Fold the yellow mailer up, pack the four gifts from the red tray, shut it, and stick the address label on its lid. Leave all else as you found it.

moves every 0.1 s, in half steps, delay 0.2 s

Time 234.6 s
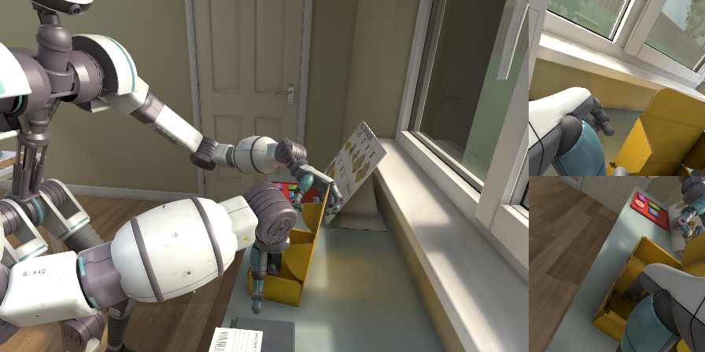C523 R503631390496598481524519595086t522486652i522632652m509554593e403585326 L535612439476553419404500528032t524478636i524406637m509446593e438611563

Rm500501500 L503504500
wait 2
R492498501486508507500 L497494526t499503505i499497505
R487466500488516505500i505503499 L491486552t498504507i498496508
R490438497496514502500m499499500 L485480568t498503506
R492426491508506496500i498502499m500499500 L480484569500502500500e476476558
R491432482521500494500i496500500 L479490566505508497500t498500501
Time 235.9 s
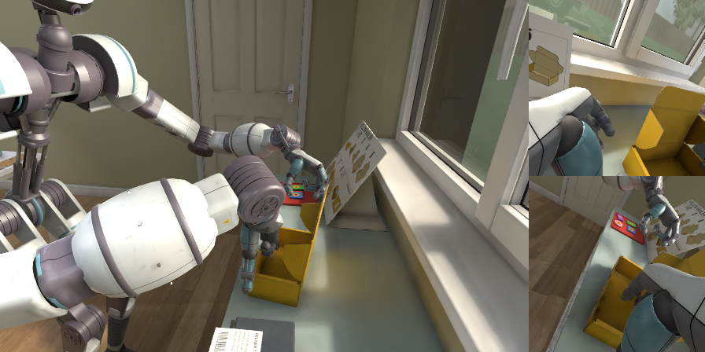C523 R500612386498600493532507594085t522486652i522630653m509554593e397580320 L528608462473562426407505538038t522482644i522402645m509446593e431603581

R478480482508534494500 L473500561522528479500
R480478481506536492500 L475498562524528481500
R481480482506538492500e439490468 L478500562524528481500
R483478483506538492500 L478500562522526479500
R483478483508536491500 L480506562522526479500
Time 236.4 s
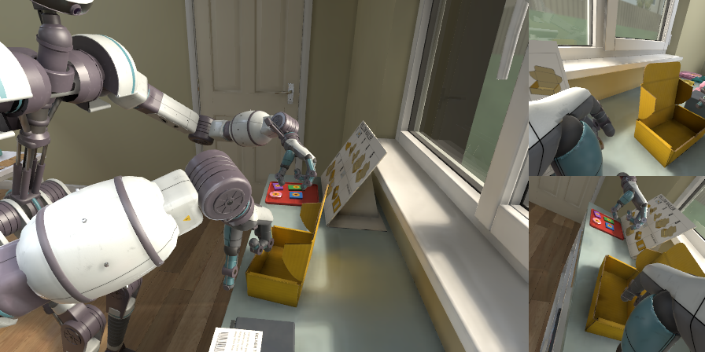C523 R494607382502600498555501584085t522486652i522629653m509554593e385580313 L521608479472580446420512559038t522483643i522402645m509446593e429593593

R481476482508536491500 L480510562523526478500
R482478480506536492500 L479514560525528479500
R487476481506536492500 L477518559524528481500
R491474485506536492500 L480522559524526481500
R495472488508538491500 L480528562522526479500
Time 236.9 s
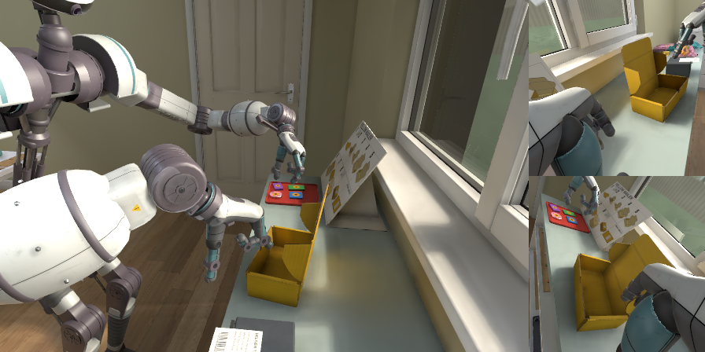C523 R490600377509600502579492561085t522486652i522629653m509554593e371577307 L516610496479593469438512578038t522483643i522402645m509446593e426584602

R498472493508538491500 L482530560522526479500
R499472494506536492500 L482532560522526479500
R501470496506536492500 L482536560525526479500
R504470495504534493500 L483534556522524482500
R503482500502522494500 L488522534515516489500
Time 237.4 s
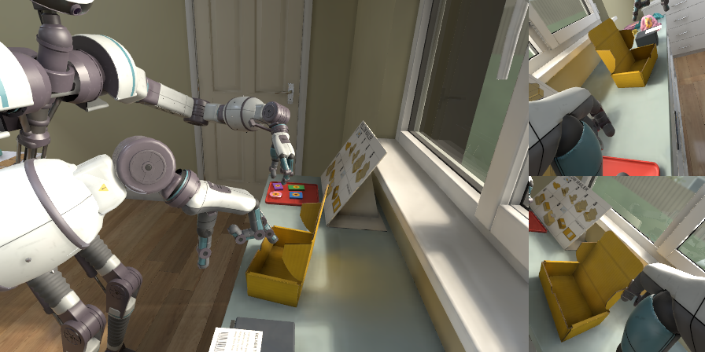C523 R490593375517598505593482532085t522486652i522629653m509554593e364576304 L512618512493599491460505591038t522483643i522402645m509446593e420576610

L496508515
R500500500500502500500
R501500498
hold
hold
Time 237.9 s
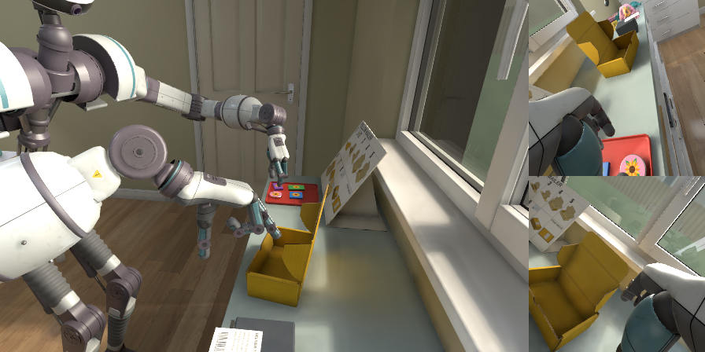C523 R490590374521598504596479519085t522486652i522629653m509554593e364577305 L510622519500600500469500595038t522483643i522402645m509446593e417572614

hold
L498500499
hold
L497500500
hold
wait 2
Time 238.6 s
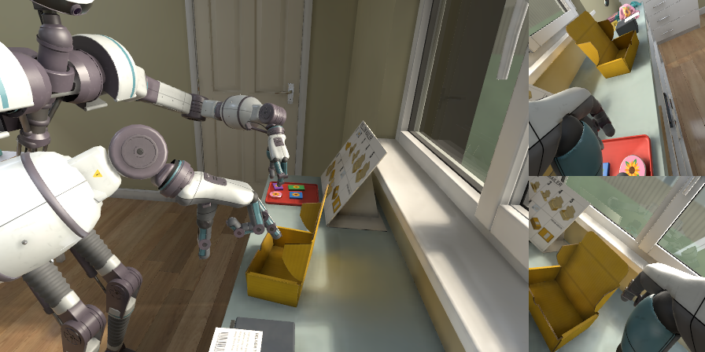C523 R490590374521598504596479519085t522486652i522629653m509554593e364577305 L510622519499600500469500595038t522483643i522402645m509446593e417572614

L506544508496498499500e489510501
L511582515493498496500e480522499
L508582512493498496500
L505546507
L500526500
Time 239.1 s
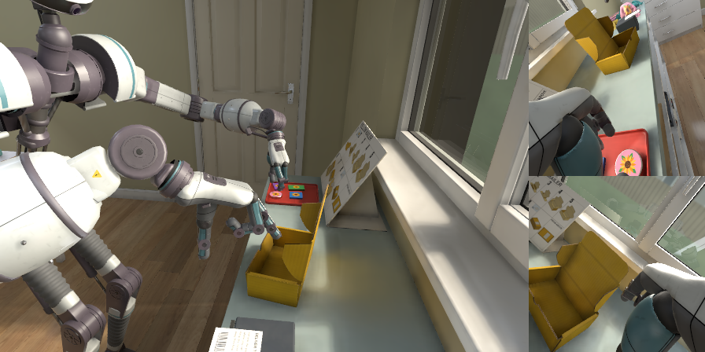C523 R490590374521598504596479519085t522486652i522629653m509554593e364577305 L510629520500600498468502595038t522483643i522402645m509446593e415574614

L498522499
L498516499
hold
L500510500
hold
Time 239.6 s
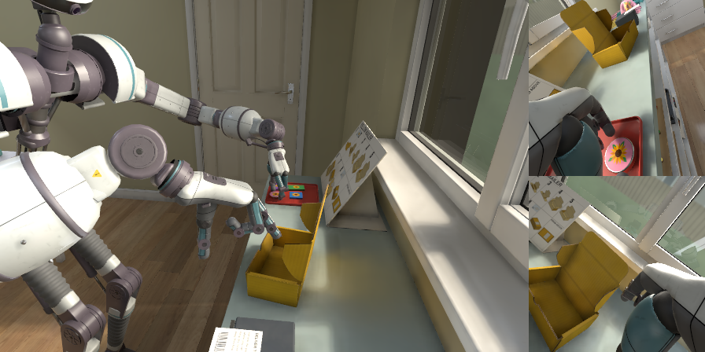C523 R490589374521598504596479519085t522486652i522629653m509554593e364577305 L511637521502600496467504594038t522482643i522402645m509446593e414577613

Lt501501501
L500508500
L500506500
Lt501498497i501502497
Lt500497500i500503500m500500499
L498510499t501492499i501507499m500500496
L498510499t501487497i502513497
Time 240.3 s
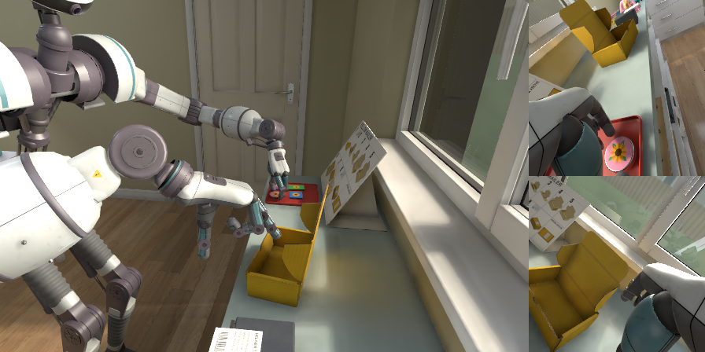C523 R490590374521598504596479519085t522486652i522629653m509554593e364577305 L511637521501600497467503594036t523481642i523403644m509446593e414577613

L498512499t501486497i502513496m500500496
Lt501489497i501510497m500500496
L500508500t501488498i501510497m500500496
L500510500t501488497m500500496
Li502510496m500500496
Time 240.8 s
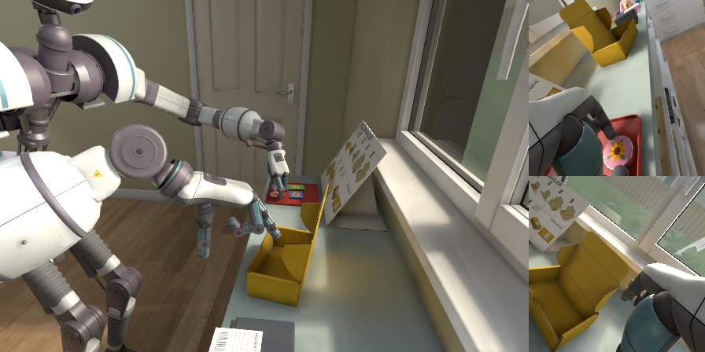C523 R490590374521598504596479519085t522486652i522629653m509554593e364577305 L511638521502600496467504594026t523474640i524411642m509446587e414577613

Lt502488496i502510495m500500496
L498510499m500500496
Lt502488496
L498508499i501511496m500499498
L500508497
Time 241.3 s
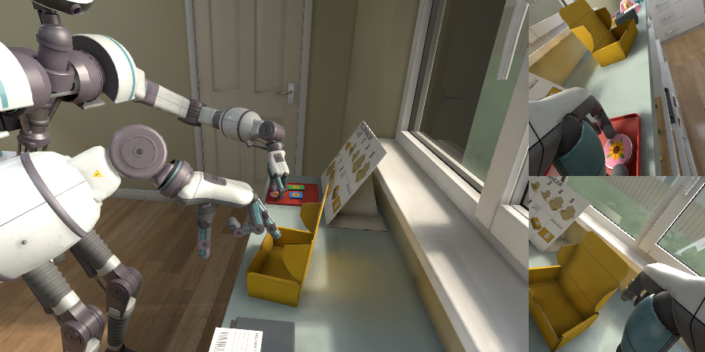C523 R490590374521598504596479519085t522486652i522629653m509554593e364577305 L511638521502600496467504594025t523474638i524410640m509446581e413577613

L498508499
L498508499
hold
hold
hold
L498506499
hold
hold
hold
L498504499
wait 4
Lt501488496i502511496m500500499
hold
hold
L500502500
hold
hold
hold
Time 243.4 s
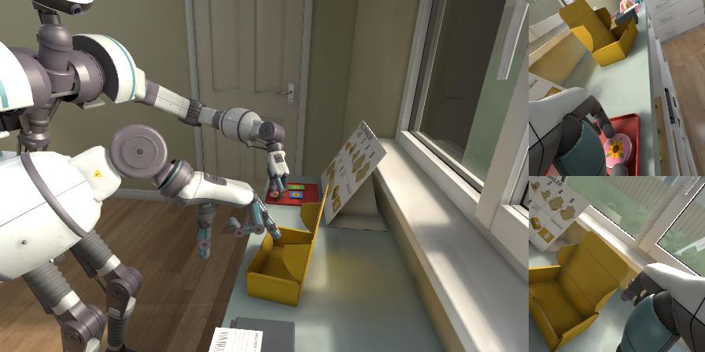C523 R490590374521598504596479519085t522486652i522629653m509554593e364577305 L511639521502600496467505594026t524473637i524410639m509445578e413577613

hold
L498504499
hold
hold
L500502500
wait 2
L500500500
L500496500
L500492500
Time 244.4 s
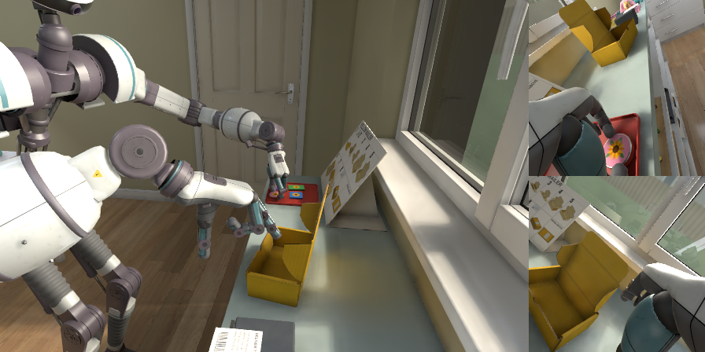C523 R490590374521598504596479519085t522486652i522629653m509554593e364577305 L511639521502600496467504594026t523474637i524410639m509445578e413577612

L500488500
L500484500
L500472500
L500456500
L500446500t502490494i503513491
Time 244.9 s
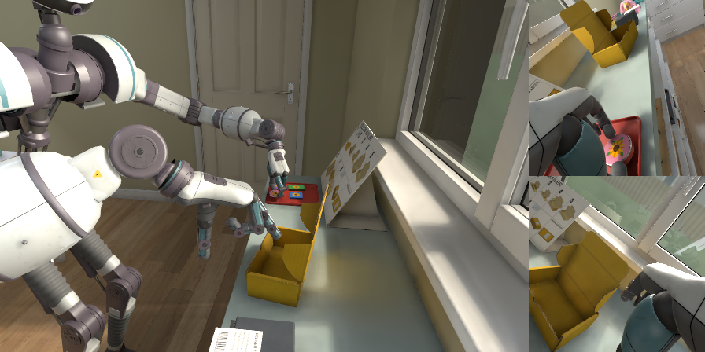C523 R490590374521598504596479519085t522486652i522629653m509554593e364577305 L511636521501600496467504594023t524471636i524410639m509445578e414576613

L502460501
hold
L500500500
hold
hold
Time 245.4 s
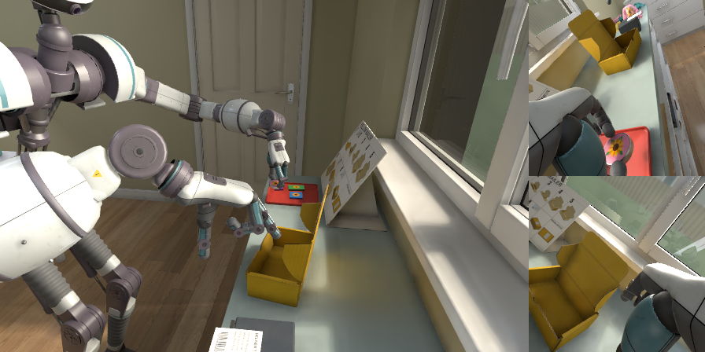C523 R490590374521598504596479519085t522486652i522629653m509554593e364577305 L511627521502600496467504594024t525472633i525410636m509445578e414573614

L502474466
L505450431502500501500
L508442408
L509456407502498501500
L508472405
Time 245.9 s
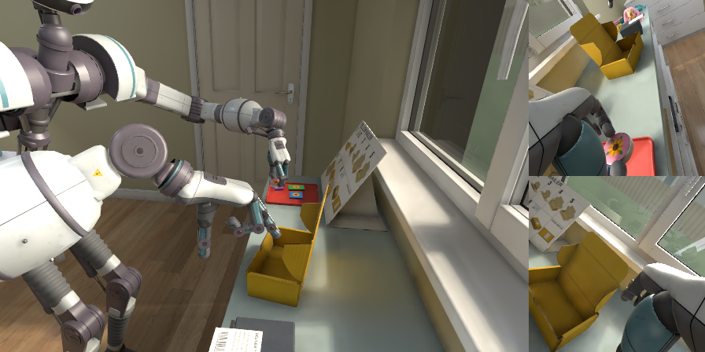C523 R490589375521598504596479519085t522486652i522629653m509554593e364577305 L511623515501600496467504594024t525472633i525410636m509445578e418575612

L506484401
L506490399500498500500
L507492394
L507494394
L505496393500500500500
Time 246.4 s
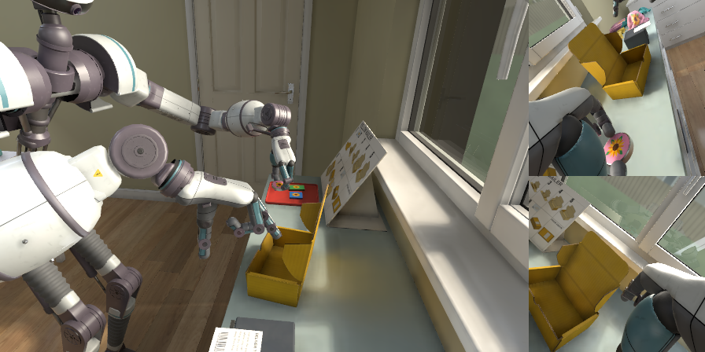C523 R490590375521598504596479519085t522486652i522629653m509554593e364577305 L514616490500600497466503594024t525472633i525410636m509445578e432585597

L504496392500498500500
L501496392
L498498395501498498500
L494498397
L483500398500498500500
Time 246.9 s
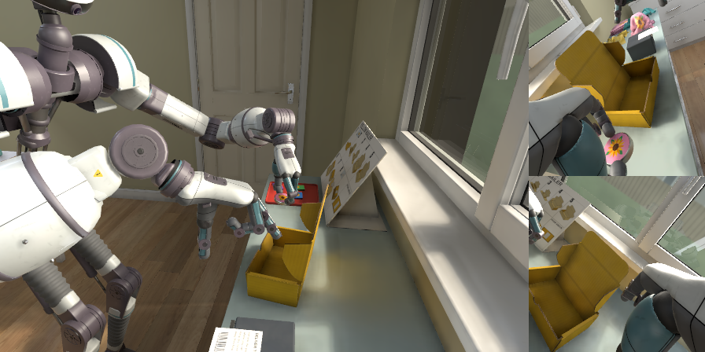C523 R491590374521598504596479519085t522486652i522629653m509554593e364577305 L515615463500600498465502593024t525472633i525410636m509445578e446593576

L476504397500498500500
L485512399
L501520402501498498500t500490498
L518538412
L527556426500498500500
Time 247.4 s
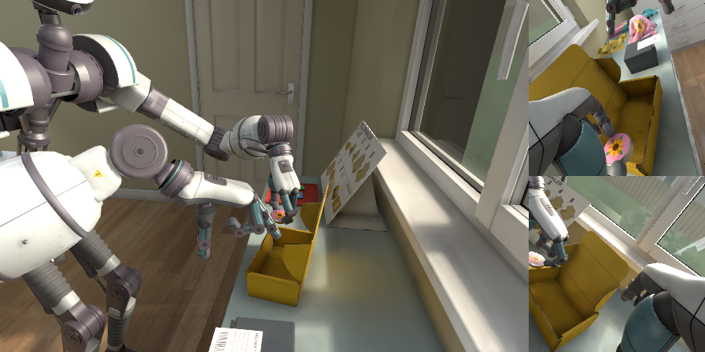C523 R490590374521598504596479519085t522486652i522629653m509554593e364577305 L512615437500600499463501593024t525472633i525410636m509445578e454599556

L523580457
L517586483
L507562498
L503526503
hold
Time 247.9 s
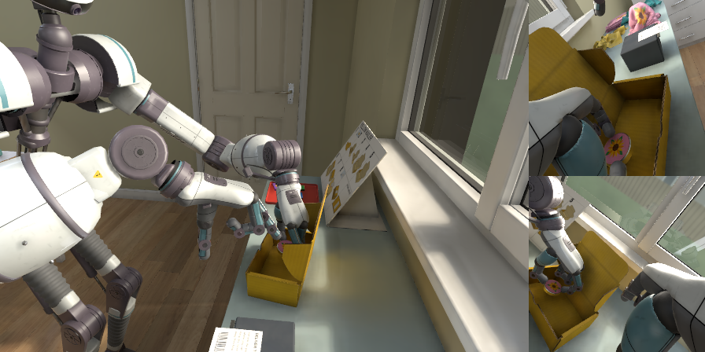C523 R491590374521598504596479519085t522486652i522629653m509554593e364577305 L517631421499600500462499593024t524472633i525410636m509445578e455604541

hold
hold
L499512502
L499522502
L499530502
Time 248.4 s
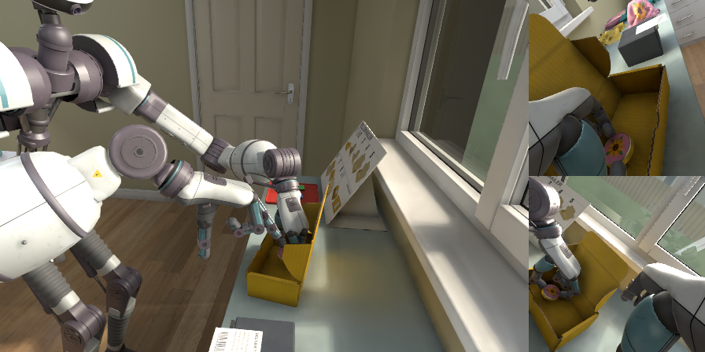C523 R490590374521598504596479519085t522486652i522629653m509554593e364577305 L517634422500600500462500593024t524472633i525410636m509445578e454605541

L499528502t500492499i501510496
L499518502t500497500i500503499
L499512502503500500500t500499500i500499501
Lt500500499
Li500499501
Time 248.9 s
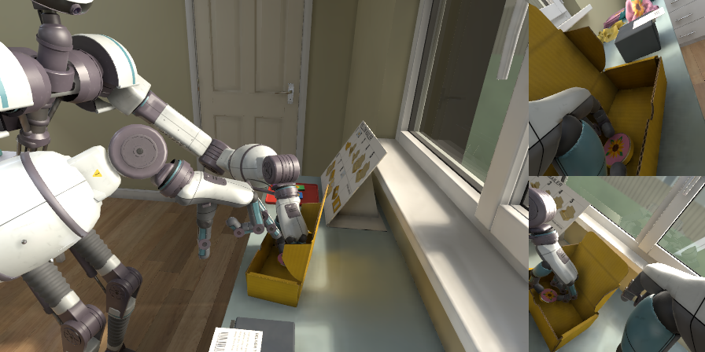C523 R490589374521598504596479519085t522486652i522629653m509554593e364577305 L517639422500600499462501593025t524473634i525410635m509445578e452607542

Lt500501500i500499501
Lt500503501i500498501
Lt501507507i498494507m500501504
Lt501508509i498495508m500500507
Lt498505506i497494507m500499509
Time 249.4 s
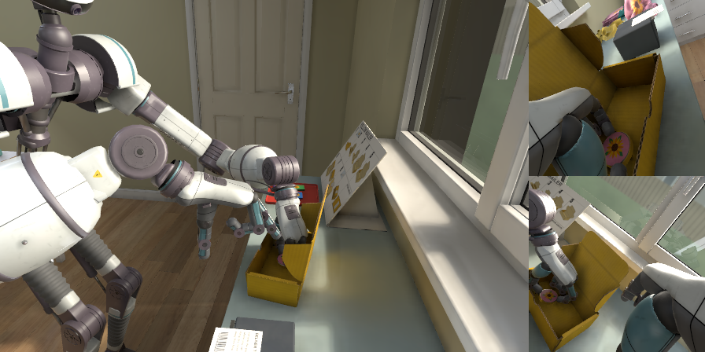C523 R490590374521598504596479519085t522486652i522629653m509554593e364577305 L517640422500600500462500593028t524475634i525408636m509445578e452607542

Lt498505504i497491506m500500508
Lt500505502m500500506
Lt500506502i498490504m500501505
L502518501502498501500t498505501i498489503
Lt497505501i498489502
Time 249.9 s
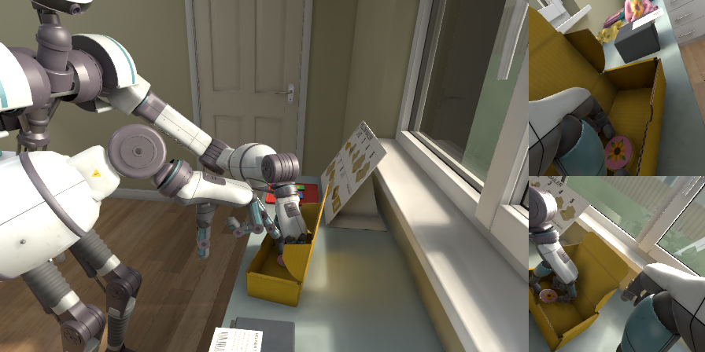C523 R490589374521598504596479519085t522486652i522629653m509554593e364577305 L516638422500600500463500593033t523479641i523407643m509445590e453607541

Li498489502
Lt498504500i498489501
hold
L504514501t499503500i498490501
L504504501t500503500
L504478501
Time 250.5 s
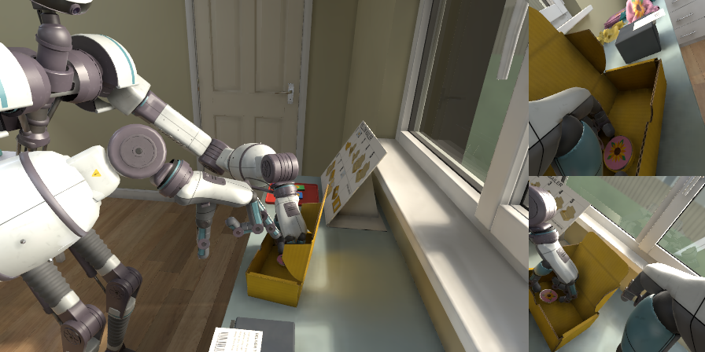C523 R490589375521598504596479519085t522486652i522629653m509554593e364577305 L516638422500600499462501592037t521481641i523403644m509446592e453607542

L502440501t500502500i499495501
L493408505t500501501i500503500e529464506
L477404515t501499501i501507499
L472420534t501498501i501507499
L477442553
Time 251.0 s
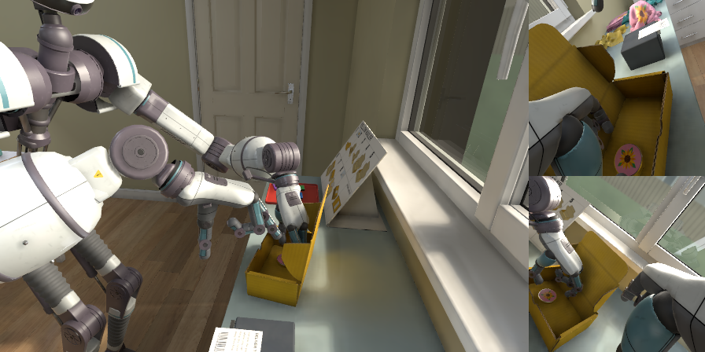C523 R491590374521598504596479519085t522486652i522629653m509554593e364577305 L517628422500600500462500592043t521484641i521395645m509446593e456603542

L484460570
L488474584i500501500
L493484590500498503500
L502490592500492503500
L509494593502482501500
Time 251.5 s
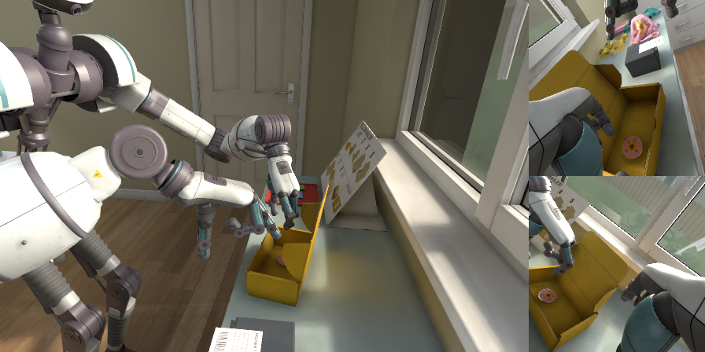C523 R491590374521598504596479519085t522486652i522629653m509554593e364577305 L511613436500600500462500592037t522481642i522402644m509446593e455598555

L513498591502470501500
L516500591500464500500
L516502591500462500500
L516504591502460501500
L517506589502460501500
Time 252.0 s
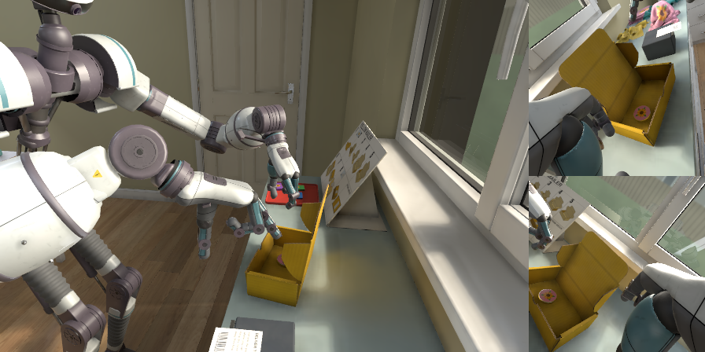C523 R490590374521598504596479519085t522486652i522629653m509554593e364577305 L513611459500600500445500584037t522481642i522402644m509446593e446595573

L518508588500462500500
L518510588500462500500
L520512589503462500500
L523514589503460500500
L524516587501460498500
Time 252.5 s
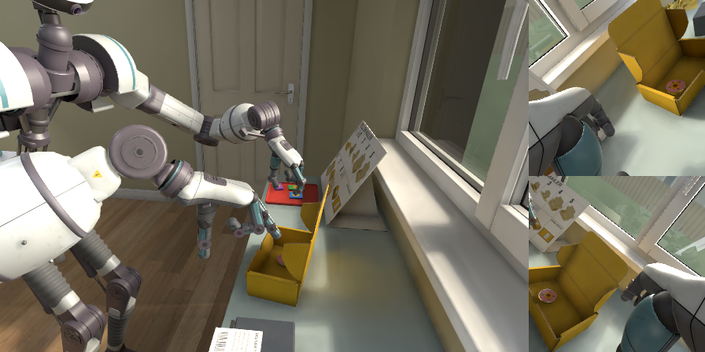C523 R490590374521598504596479519085t522486652i522629653m509554593e364577305 L517613482499600499420500560037t522481642i522402644m509446593e435592588

L527518587500462500500e468484539
L527520587502462501500e472484534
L530522587503460500500e476488527
L531524585501460498500
L531528585501462498500
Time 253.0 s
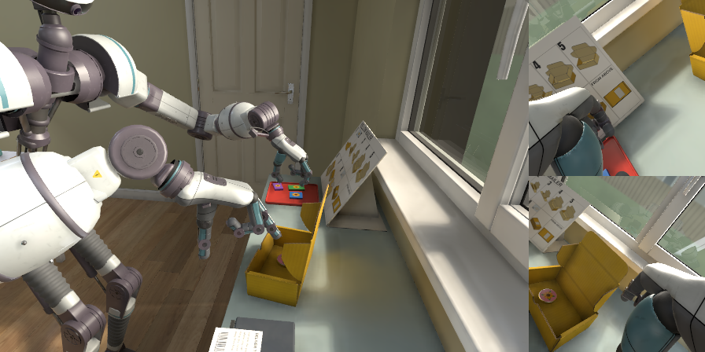C523 R490590374521598504596479519085t522486652i522629653m509554593e364577305 L523617504499600499404499529037t522481642i522402644m509446593e427589598

L526522568503470500500
L512512536503484500500
L504504508
hold
hold
